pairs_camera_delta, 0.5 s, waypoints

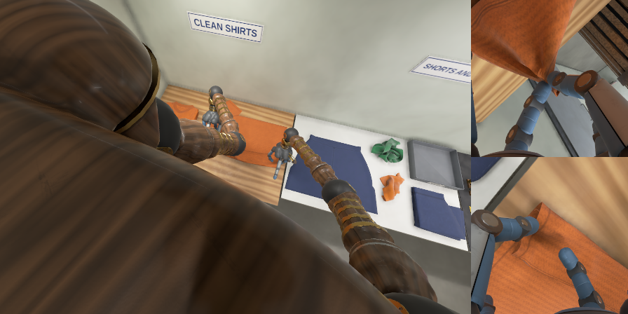R 298 31 1129, -7 56 83, -96 -26 10, 45, tips 0 -32 179, 146 0 157, 0 32 179, -146 0 157. L -170 -132 1056, -19 88 44, 96 26 -10, 0, tips 0 10 179, 129 0 171, 0 -10 181, -116 0 177. Base. Head 38 70. Camera 1937, 0 -33 -94

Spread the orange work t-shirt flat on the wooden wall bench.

R: position x=+0 y=+0 z=+0 grip=-1 thumb thumb_x=+0 thumb_y=+0 thumb_z=+0 index index_x=+0 index_y=+0 index_z=+0 middle middle_x=+0 middle_y=+0 middle_z=+0 ring ring_x=+0 ring_y=+0 ring_z=+0 | L: position x=-15 y=+42 z=-16 rotation rx=-3.4 ry=-1.3 rz=+0.2 grip=+1 thumb thumb_x=+0 thumb_y=-24 thumb_z=-16 index index_x=+1 index_y=+0 index_z=-1 middle middle_x=+0 middle_y=+37 middle_z=-29 ring ring_x=+0 ring_y=+0 ring_z=+0
